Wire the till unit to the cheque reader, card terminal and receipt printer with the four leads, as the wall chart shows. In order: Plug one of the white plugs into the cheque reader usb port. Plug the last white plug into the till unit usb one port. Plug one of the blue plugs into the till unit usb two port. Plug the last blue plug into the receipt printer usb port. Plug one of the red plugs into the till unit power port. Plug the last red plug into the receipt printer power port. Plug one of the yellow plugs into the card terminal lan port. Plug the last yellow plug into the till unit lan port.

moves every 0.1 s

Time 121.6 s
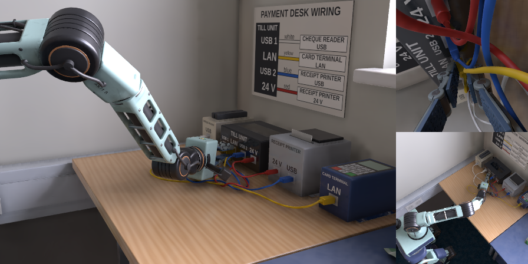C514 R518583529549515586487599490014e449508423

R511513504495501502500
R511511505496501502500
R510510505498502502500
hold
hold
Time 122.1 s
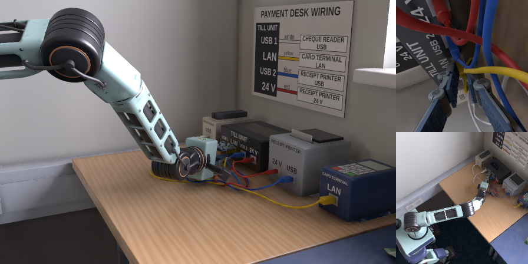C514 R518583529549515586488599489014e449508423

R505505501499500502500
R501501499500499501513
R500500498
R499499499500500500500
hold
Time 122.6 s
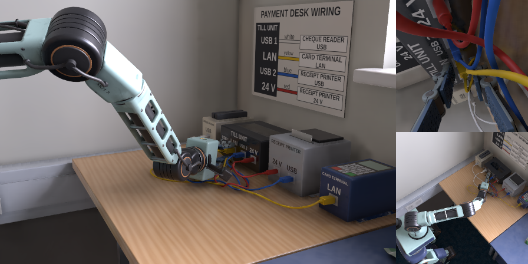C514 R518582529548515587488599490027e449507422

R499500499
R495498491
R490495482
R486490473
R484487471499500500500
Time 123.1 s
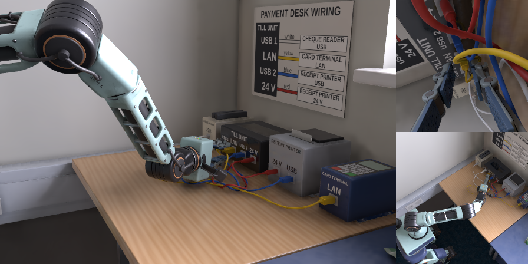C514 R514580522548515586488599490027e448502416

R486483477493498497500
R489481484487497495500
R490480488484496494500
R490481490483496493500
R489481491483496493500
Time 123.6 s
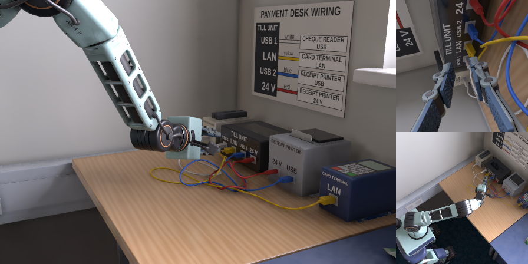C514 R508570512547530583498594467027e441480413

R487481492483497494500
R486481493483497494500
R486481495483496494500
R486482494483496494500
R485482495483496493500
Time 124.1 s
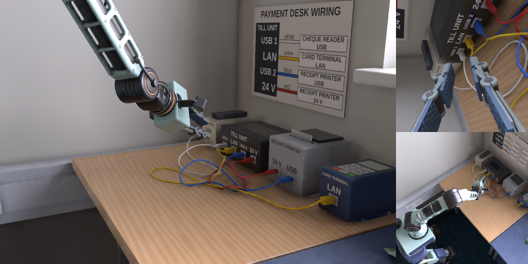C514 R500560508547549573512579440027e427457420

R485482495483496493500
R485483496483496494500
R486484496483496494500
R486484496482496494500
R486485497483496494500
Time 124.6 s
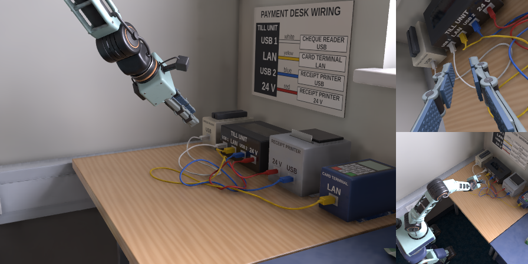C514 R492550506549565558525553419027e410442427

R486486497483496493500
R488488497483496494500
R490489499483496494500
R492491499484496494500
R492492500483495494500
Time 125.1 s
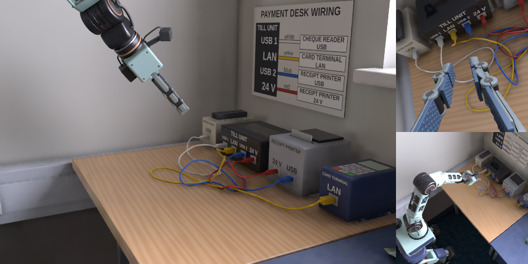C514 R485544505554574541537522410027e396435435

R495495499483495494500
R497497500485496494500
R498498501490498496500
hold
R501500499
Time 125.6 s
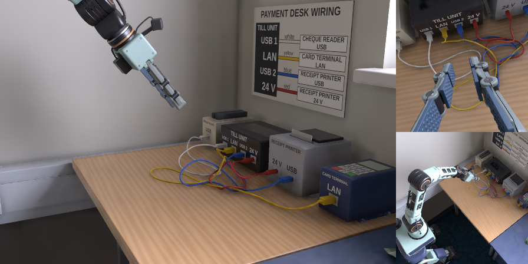C514 R483542504558577527543499410027e391434440

hold
hold
hold
hold
hold
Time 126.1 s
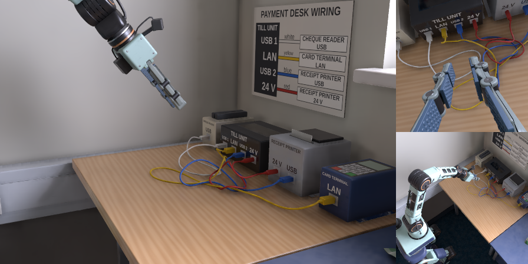C514 R484542505558577527543500410027e391434440

hold
hold
hold
hold
hold
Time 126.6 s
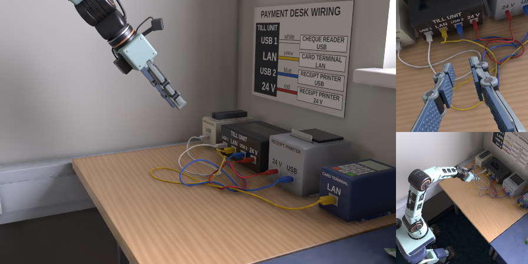C514 R484542505558577527543500410027e391434440

done
